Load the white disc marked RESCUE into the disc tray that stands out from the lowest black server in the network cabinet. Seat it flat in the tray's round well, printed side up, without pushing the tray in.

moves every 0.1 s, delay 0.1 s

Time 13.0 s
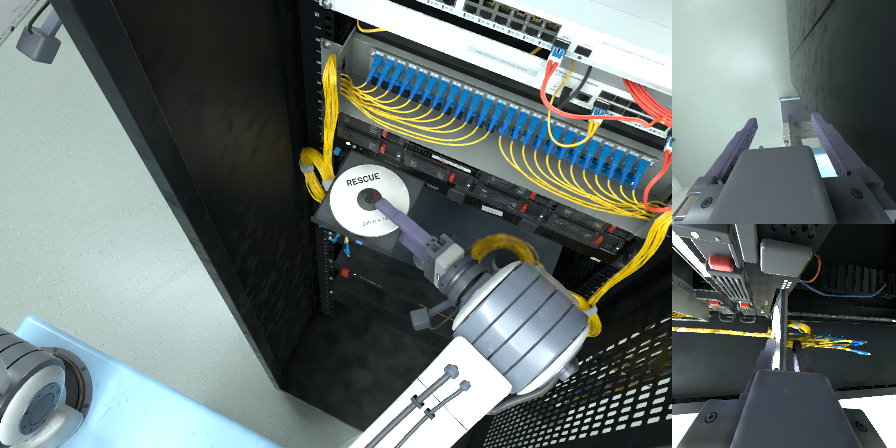C567 R516710348433517572511599488025e540631284 L445650357500600500590500457080e413596291

R502499497497502502512
R507496493494503505513
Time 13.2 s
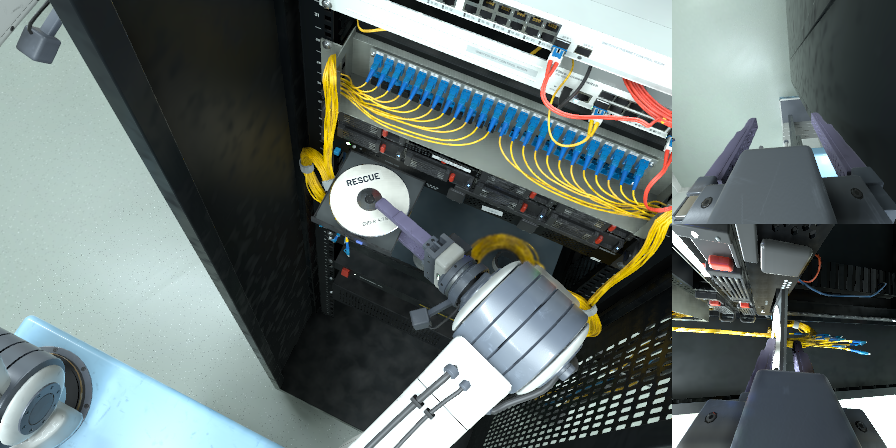C567 R516710348433517572511599487037e540631284 L445650357500600500590500457080e413596291

R516494485491506509500
R524494477488508511500
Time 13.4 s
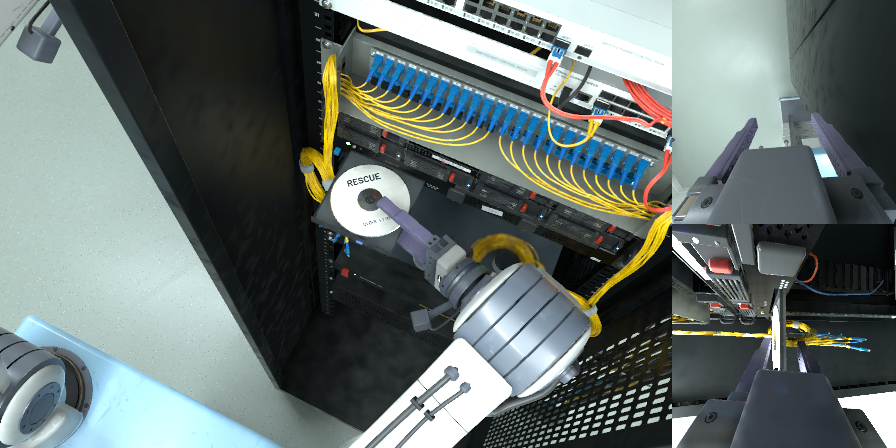C567 R518709346435518574507598482038e540629282 L445650357500600500590500457080e413596291

R529495472485510514500
R529495472484510515500
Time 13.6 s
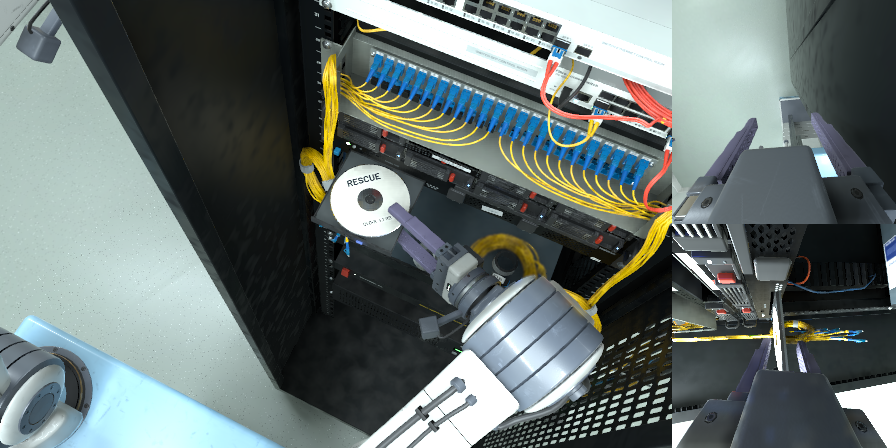C567 R523708342437519576498597474038e542628278 L445650357500600500590500457080e413596291

R523493477484510516500
R516491485484510515497
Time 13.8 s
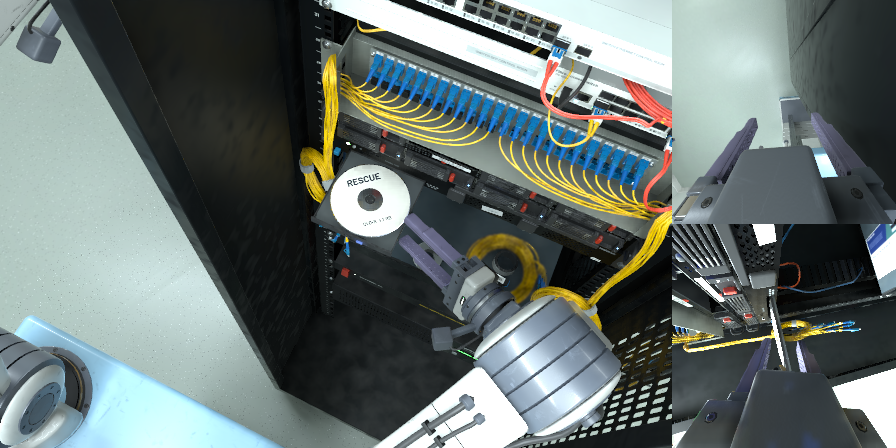C567 R527708337440521577488593466038e544626273 L445650357500600500590500457080e413596291

R508488492484510515500
R502486497484510515494
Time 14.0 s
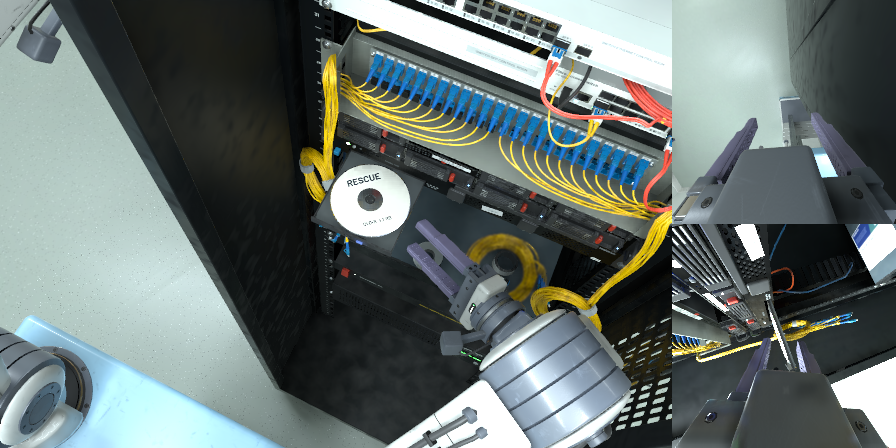C567 R529706336443523579478588458035e542623271 L445650357500600500590500457080e413596291

R500486500484511515500
R498486501484511516496
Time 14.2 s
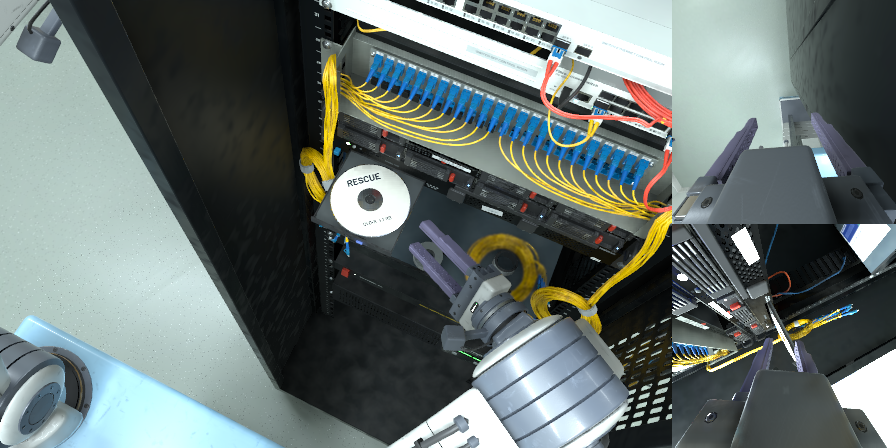C567 R529703335446526580467581452032e540619269 L445650357500600500590500457080e413596291

R497487502484511516500
R495488503485510516500
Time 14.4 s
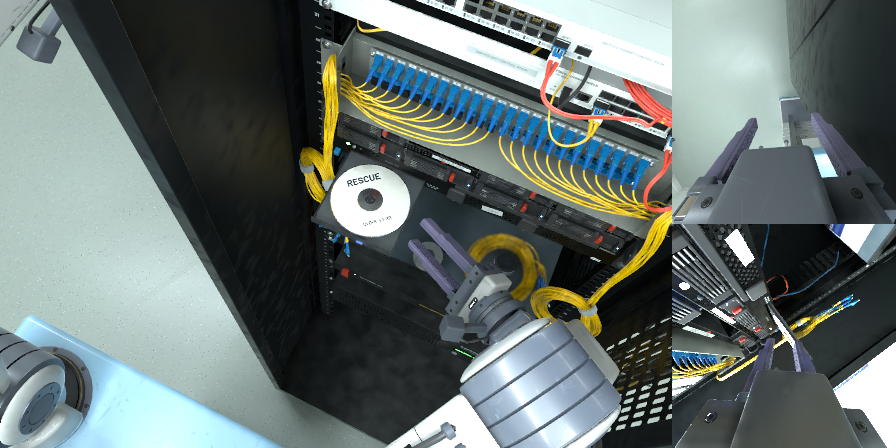C567 R529701336448529581457573447028e536616267 L445650357500600500590500457080e414596291

R492492506484510515500
R489495509484510515500
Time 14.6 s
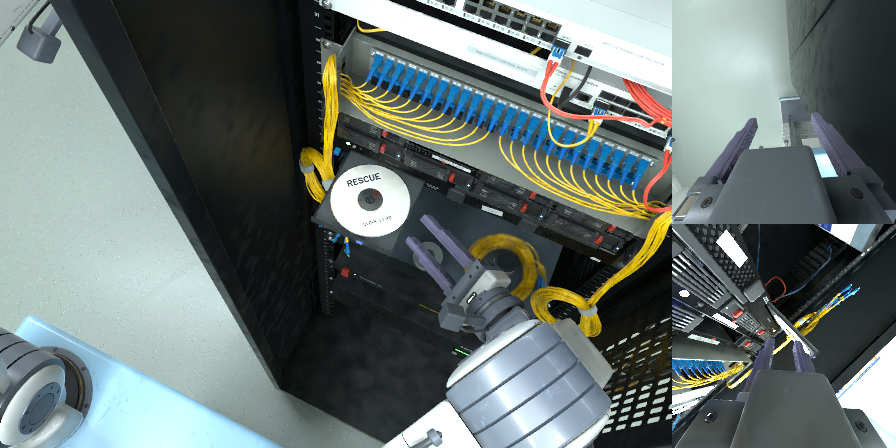C567 R528699336450531581448564443028e533613267 L445650357500600500590500457080e414596291

R486499513484511515500
R483501515484511516497
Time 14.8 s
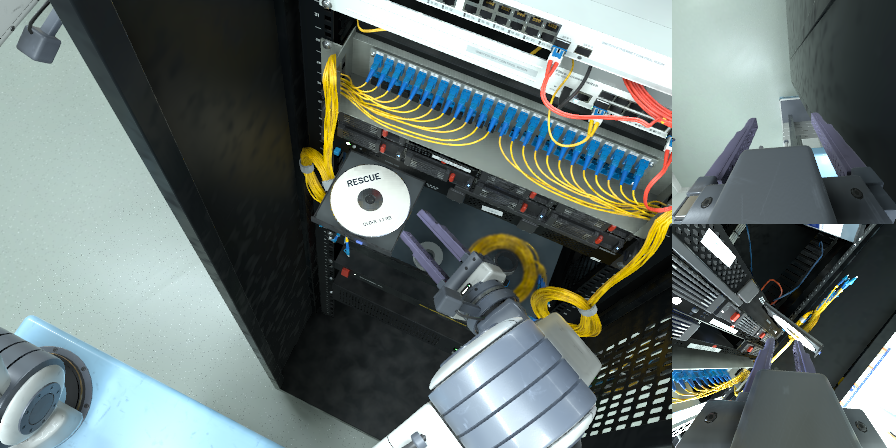C567 R526699338452535581439553441028e530611267 L445650357500600500590500457080e414596291

R482503516484511516500
R481503516484511516500
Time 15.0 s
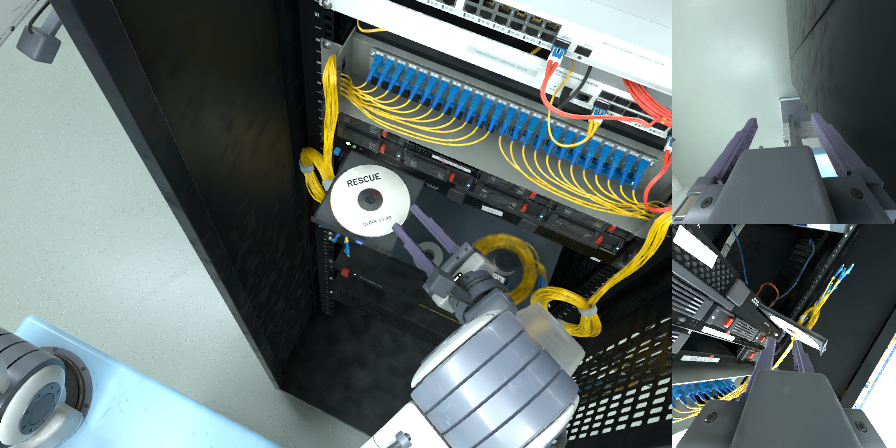C567 R523699341454538580431542441025e526610268 L445650357500600500590500457080e413596291

R482503517484510515500
R482503517485510515500
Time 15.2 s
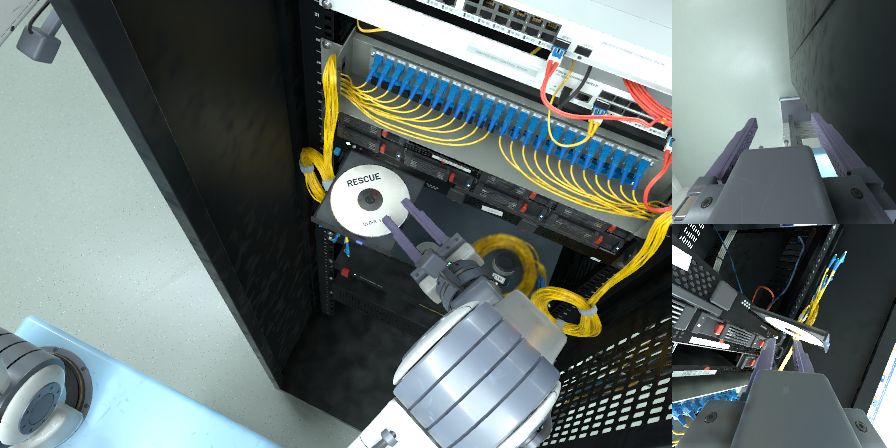C567 R519700344456542579424530442025e523609269 L445650357500600500590500457080e413596291

R482504516485510515500
R482504515486510514497
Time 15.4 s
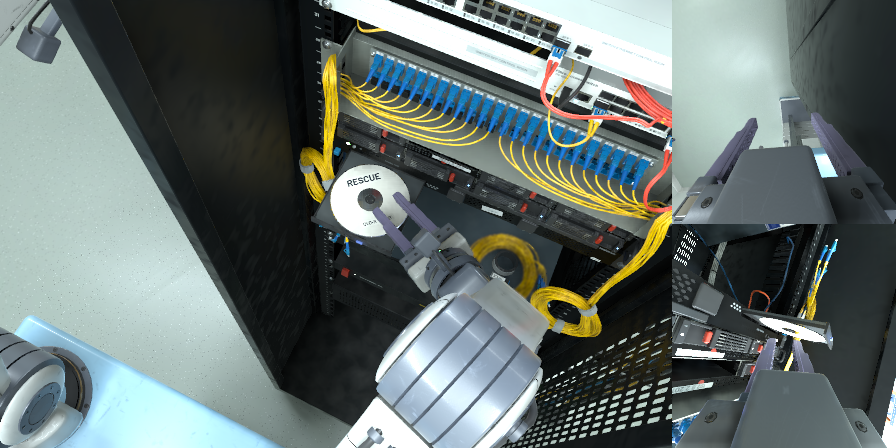C567 R516701346456545578419518444025e520608270 L445650357500600500590500457080e413596291

R485506513488508512500
R488509511490506509500
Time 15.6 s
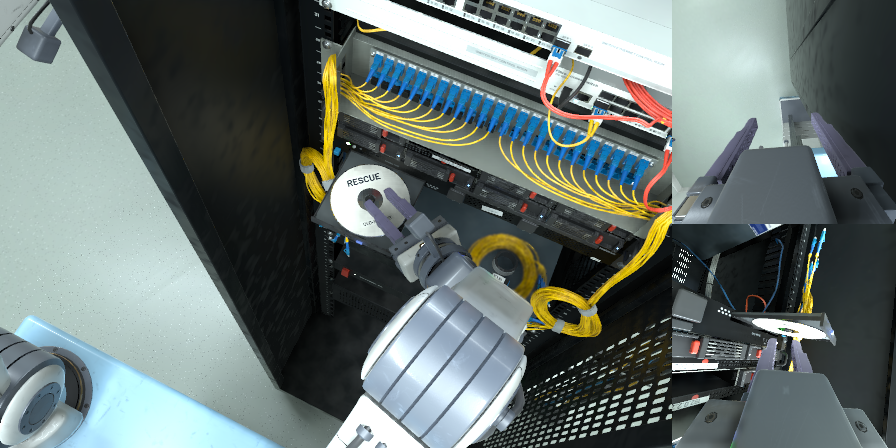C567 R513701349457548576415507448022e518607271 L445650357500600500590500457080e413596291

R492512508494504506500
R495513505
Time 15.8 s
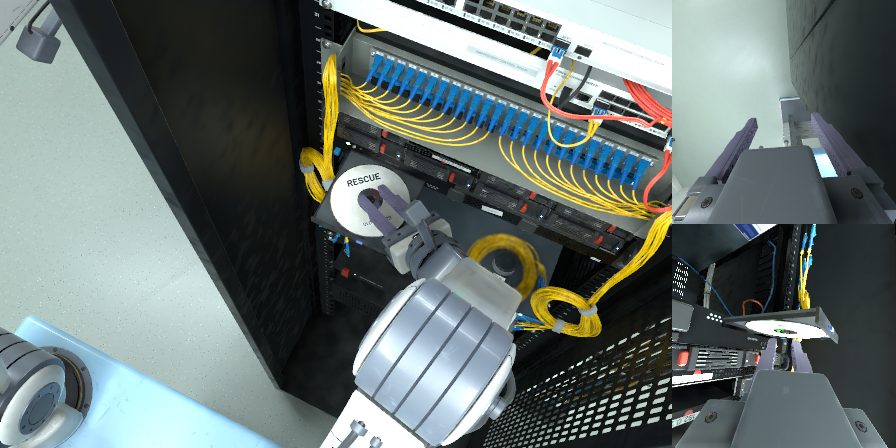C567 R512703350457550575414501450022e517608273 L445650357500600500590500457080e413596291

R498510502499501501500
hold
